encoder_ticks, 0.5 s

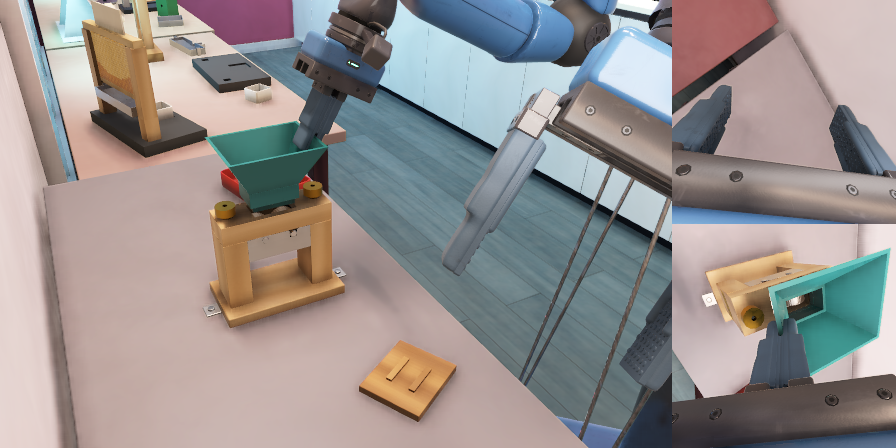R joints -10 -2 118 1 -87 87, 507 -137 219, 46 10 -88, 86 20 47, 2. L joints 17 -2 135 0 -98 -137, 473 339 321, 56 18 -81, 75 -53 40, 94. Torso joints 830. Base. Camera 631 536 504, -20 -84 -51, -97 24 -1
1935,2028,3385,2061,1053,3042,2,2247,2026,3588,2048,938,489,94,830,0,0,2048

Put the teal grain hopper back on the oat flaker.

1934,2025,3379,2060,1064,3042,0,2247,2025,3589,2049,938,489,94,830,0,0,2048
